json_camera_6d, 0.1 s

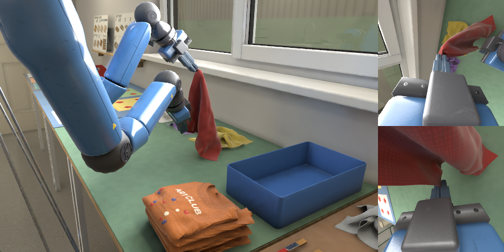R -23 7 1039, 18 58 80, 53 63 -57, 5. L 12 -197 1003, 59 55 58, -60 79 -13, 2. Base. Camera 1209, 0 -95 -32
{"right": {"position": [-0.023, 0.007, 1.039], "rotation": [0.829, -0.523, 0.196, 0.531, 0.626, -0.571], "gripper": 0.005}, "left": {"position": [0.012, -0.197, 1.003], "rotation": [0.535, 0.271, -0.800, -0.601, 0.788, -0.135], "gripper": 0.002}, "base": [0.000, 0.000, 0.000]}

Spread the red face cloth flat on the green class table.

{"right": {"position": [-0.022, 0.007, 1.036], "rotation": [0.818, -0.537, 0.204, 0.546, 0.616, -0.568], "gripper": 0.000}, "left": {"position": [0.012, -0.197, 1.003], "rotation": [0.535, 0.271, -0.800, -0.600, 0.788, -0.134], "gripper": 0.001}, "base": [0.000, 0.000, 0.001]}
